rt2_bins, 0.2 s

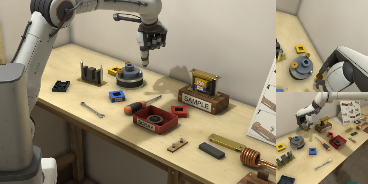R 612 -439 130, 0 -1 -100, 97 -22 0, 9, tips 22 44 176, 22 86 178, 10 63 89, -14 60 80, -31 59 72. Base. Camera -1066 -263 799, 90 -8 -43, -8 -100 1

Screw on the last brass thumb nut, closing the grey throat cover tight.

0 138 133 128 128 128 176 255 128 128 128 128 128 128 128 128 128 127 129 128 128 128 128 128 128 128
